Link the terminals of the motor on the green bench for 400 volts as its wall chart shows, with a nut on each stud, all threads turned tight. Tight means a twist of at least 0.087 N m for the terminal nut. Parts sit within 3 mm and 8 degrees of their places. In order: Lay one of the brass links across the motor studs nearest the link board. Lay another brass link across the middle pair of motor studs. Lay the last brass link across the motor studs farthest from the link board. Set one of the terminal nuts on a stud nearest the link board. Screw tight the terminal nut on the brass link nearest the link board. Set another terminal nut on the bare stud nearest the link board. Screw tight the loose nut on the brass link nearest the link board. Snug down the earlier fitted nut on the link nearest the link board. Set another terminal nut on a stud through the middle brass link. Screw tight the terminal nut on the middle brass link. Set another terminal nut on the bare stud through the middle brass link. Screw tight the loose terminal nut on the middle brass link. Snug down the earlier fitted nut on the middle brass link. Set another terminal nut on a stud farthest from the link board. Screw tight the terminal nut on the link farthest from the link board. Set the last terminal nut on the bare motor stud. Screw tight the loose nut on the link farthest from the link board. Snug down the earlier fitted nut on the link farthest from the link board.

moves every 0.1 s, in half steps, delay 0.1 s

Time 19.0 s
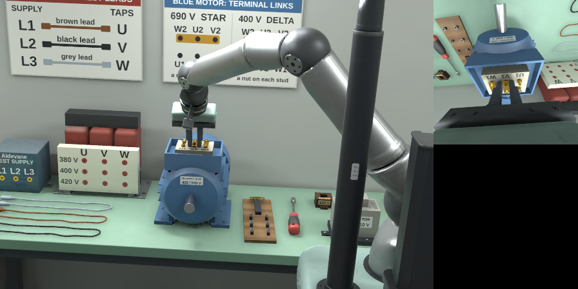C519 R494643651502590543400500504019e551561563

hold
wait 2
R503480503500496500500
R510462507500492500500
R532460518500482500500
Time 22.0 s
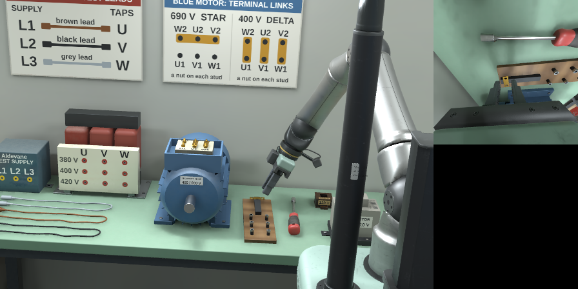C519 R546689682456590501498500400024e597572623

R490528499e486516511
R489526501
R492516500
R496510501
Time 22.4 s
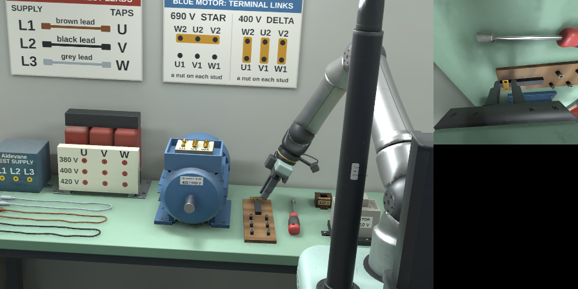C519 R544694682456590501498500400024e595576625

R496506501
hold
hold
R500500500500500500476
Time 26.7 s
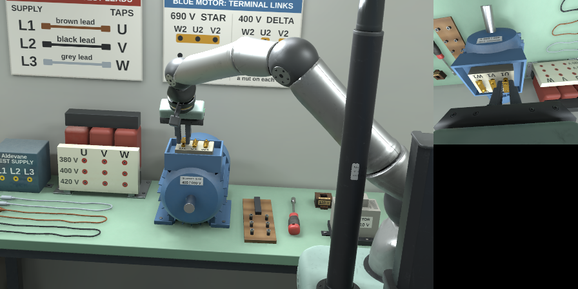C519 R486642651502590544400500505013e545566562

R500506500
R500504500
R500504500
hold
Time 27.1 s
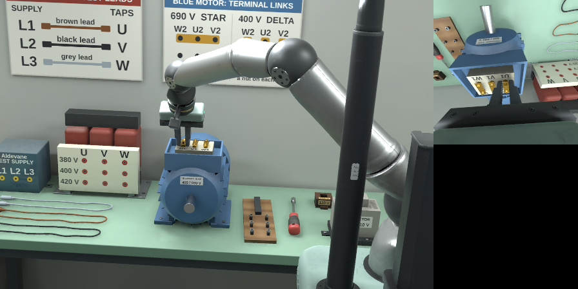C519 R486643651502590544400500505013e545566562

hold
hold
R500500500500500500510
R500500500500500500506
hold
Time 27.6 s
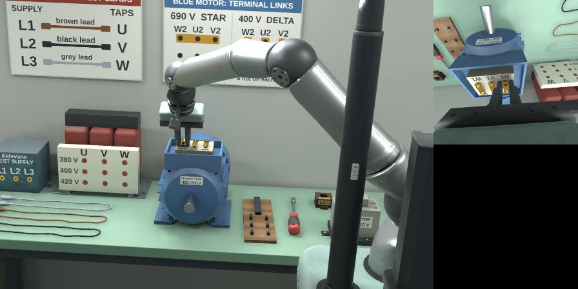C519 R486643651502590544400500505023e545566562

hold
hold
hold
R509482498500498500500
R523468499500494500500
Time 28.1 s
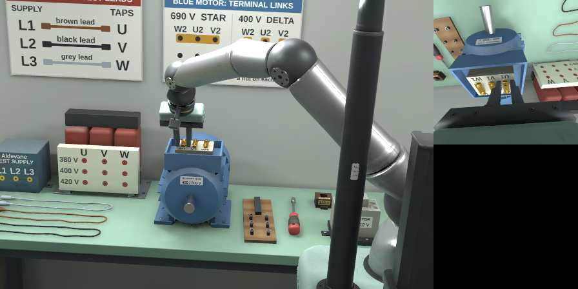C519 R487643651502590544400500505019e546565561

R556470500500480500500e553452491
R587484501498466499500e583434493
R615500500496452501500e612426508
R625516499496440499500
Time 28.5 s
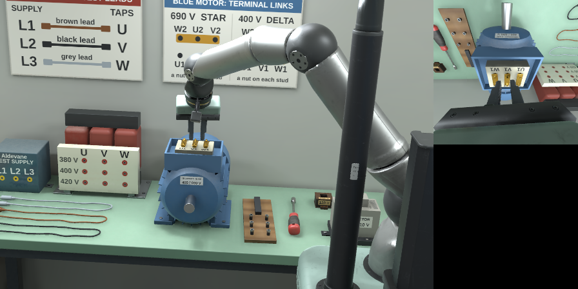C519 R501638651493590543401500485019e563552561

R620530498498436499500
R609538497498438499500
R599550498497442497500
R588560499497446497500
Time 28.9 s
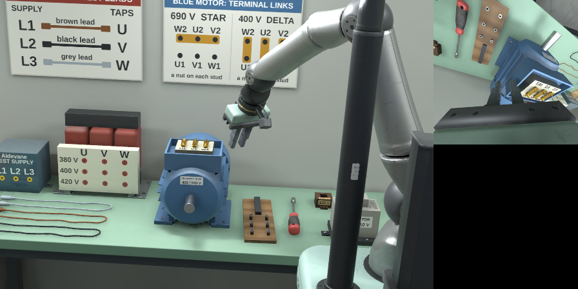C519 R527645651475591534419500441019e586544569

R577574500499450498500
R568594501499456498500
R554612501499466498500
R535614502501482498500
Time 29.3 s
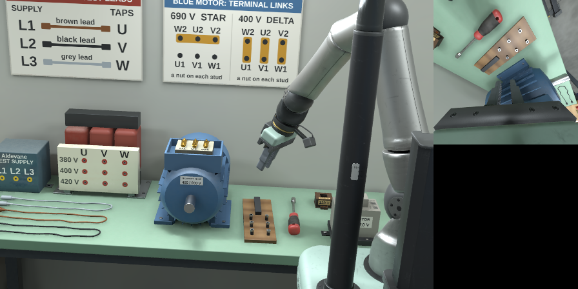C519 R544664651467592522444500417019e590547583

R518604501e500538585
R508580500500498500500e506534573
R504554499
R502532499
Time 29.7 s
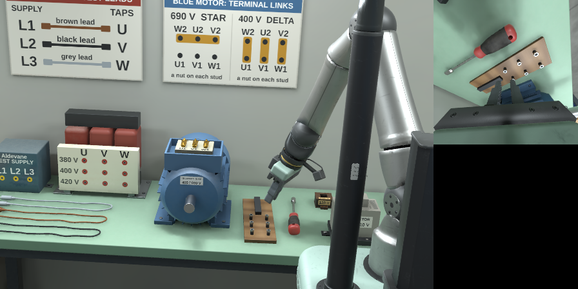C519 R547686651466592520449500414019e592554599

R500520500
R499512502
R499506502
hold
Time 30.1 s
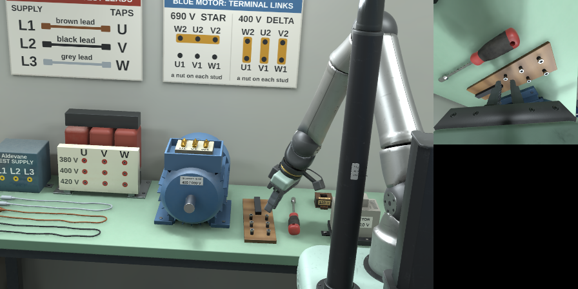C519 R547689651466592520449500414019e594556603

R500502500
hold
hold
R495514503
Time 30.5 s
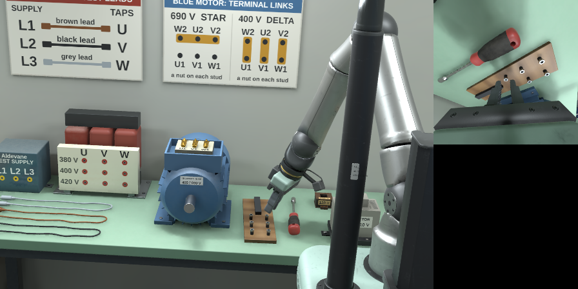C519 R547689651466592520449500414019e594556604

R490526505500502500500
R490524505
R493516504
R495510503
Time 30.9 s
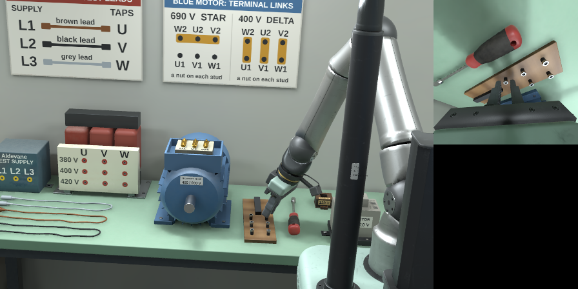C519 R546693652466592520448500415019e596560610

R498506501
R500502500
R500502500
hold
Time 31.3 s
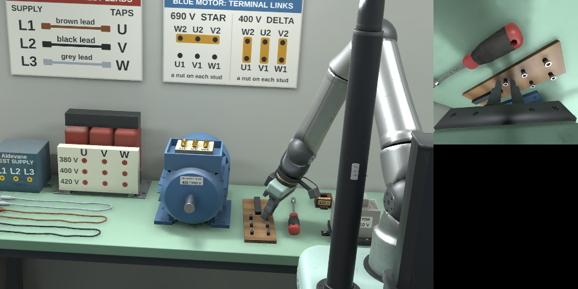C519 R545695652466592520448500415019e596561611

hold
R500500500500500500481
hold
hold
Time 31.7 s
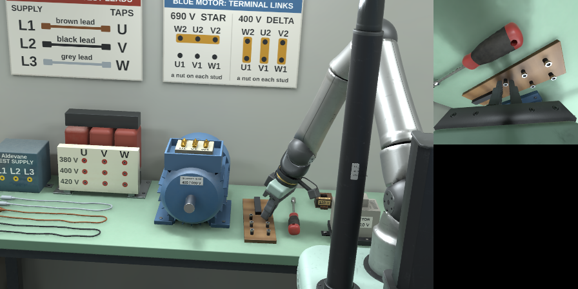C519 R545695652466592520448500415009e596561611

hold
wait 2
R500478500
R498450501
R494416498500498500500
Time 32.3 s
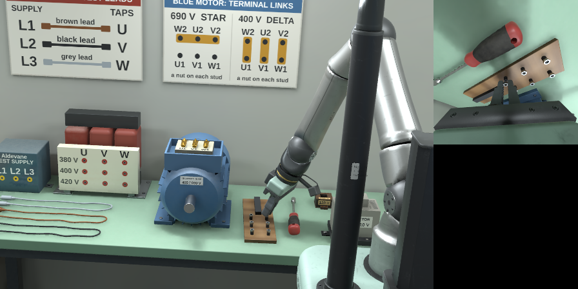C519 R545689652466592520448500414009e592557604

R490394499500496500500
R478382498500494500500
R461380499501492498500
R442384500501490498500
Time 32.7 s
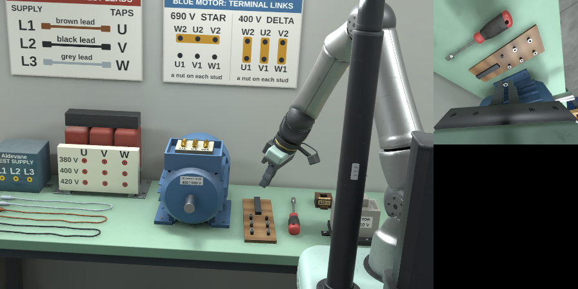C519 R538661652465592519453500412009e588547582

R426394497500490500500
R411406497500492500500
R399416497500492500500
R395434496499492502500e462510495
